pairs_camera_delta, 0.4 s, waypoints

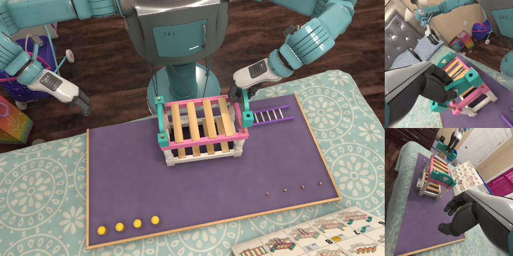R -320 -60 727, 3 45 89, 90 37 -21, 32, tips 15 23 124, 24 70 125, 7 70 126. L 139 -87 698, 3 45 89, 99 -13 3, 7, tips 15 -35 125, 25 -56 126, 6 -57 125. Base. Camera 876, -3 -45 -89

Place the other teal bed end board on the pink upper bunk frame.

R: position x=+0 y=+0 z=+0 grip=+1 thumb thumb_x=-1 thumb_y=+0 thumb_z=+0 | L: position x=+0 y=+2 z=+6 rotation rx=+1.2 ry=-1.5 rz=-2.3 grip=-7 thumb thumb_x=+2 thumb_y=-18 thumb_z=-7 index index_x=-2 index_y=+10 index_z=-4 middle middle_x=+0 middle_y=+8 middle_z=-4
